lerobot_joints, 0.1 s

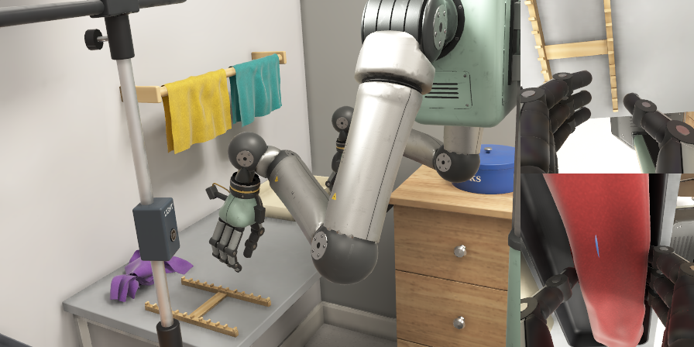R joints 2 -10 24 106 -34 -106 -170, 439 -291 797, 0 1 -100, -100 0 0, 58, tips 0 -40 145, 23 36 147, 0 36 147, -23 36 147. L joints 3 29 -33 122 67 -110 54, 433 243 871, 21 0 -98, -15 -99 -4, 34, tips 0 27 145, 23 -25 146, 0 -25 147, -23 -25 147. Torso joints 802. Base. Camera -245 1092 1393, 55 -78 -31, -83 -55 -9
{"right_j1.pos": 1.6, "right_j2.pos": -10.0, "right_j3.pos": 23.7, "right_j4.pos": 106.1, "right_j5.pos": -34.3, "right_j6.pos": -106.1, "right_j7.pos": -170.5, "right_grip.pos": 46, "right_thumb_x.pos": 0.0, "right_thumb_y.pos": -40.0, "right_thumb_z.pos": 144.7, "right_index_x.pos": 23.0, "right_index_y.pos": 36.0, "right_index_z.pos": 146.6, "right_middle_x.pos": 0.0, "right_middle_y.pos": 35.8, "right_middle_z.pos": 146.7, "right_ring_x.pos": -23.0, "right_ring_y.pos": 35.5, "right_ring_z.pos": 146.5, "left_j1.pos": 3.0, "left_j2.pos": 29.1, "left_j3.pos": -32.9, "left_j4.pos": 122.5, "left_j5.pos": 67.2, "left_j6.pos": -109.6, "left_j7.pos": 54.4, "left_grip.pos": 27, "left_thumb_x.pos": 0.0, "left_thumb_y.pos": 26.7, "left_thumb_z.pos": 144.8, "left_index_x.pos": 23.0, "left_index_y.pos": -24.6, "left_index_z.pos": 146.3, "left_middle_x.pos": 0.0, "left_middle_y.pos": -24.8, "left_middle_z.pos": 146.5, "left_ring_x.pos": -23.0, "left_ring_y.pos": -25.1, "left_ring_z.pos": 146.8, "t1.pos": 801.8, "forward.pos": 0.0, "left.pos": 0.0, "turn_left.pos": 0.0}

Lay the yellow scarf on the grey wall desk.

{"right_j1.pos": 2.0, "right_j2.pos": -9.8, "right_j3.pos": 23.7, "right_j4.pos": 105.7, "right_j5.pos": -34.2, "right_j6.pos": -106.2, "right_j7.pos": -170.4, "right_grip.pos": 49, "right_thumb_x.pos": 0.0, "right_thumb_y.pos": -41.1, "right_thumb_z.pos": 144.7, "right_index_x.pos": 23.0, "right_index_y.pos": 38.5, "right_index_z.pos": 146.4, "right_middle_x.pos": 0.0, "right_middle_y.pos": 38.7, "right_middle_z.pos": 146.2, "right_ring_x.pos": -23.0, "right_ring_y.pos": 37.9, "right_ring_z.pos": 146.4, "left_j1.pos": 3.0, "left_j2.pos": 29.1, "left_j3.pos": -32.9, "left_j4.pos": 122.5, "left_j5.pos": 67.2, "left_j6.pos": -109.6, "left_j7.pos": 54.4, "left_grip.pos": 27, "left_thumb_x.pos": 0.0, "left_thumb_y.pos": 26.9, "left_thumb_z.pos": 144.7, "left_index_x.pos": 23.0, "left_index_y.pos": -25.2, "left_index_z.pos": 146.2, "left_middle_x.pos": 0.0, "left_middle_y.pos": -24.7, "left_middle_z.pos": 146.6, "left_ring_x.pos": -23.0, "left_ring_y.pos": -24.9, "left_ring_z.pos": 146.5, "t1.pos": 801.8, "forward.pos": -0.1, "left.pos": 0.0, "turn_left.pos": 0.0}
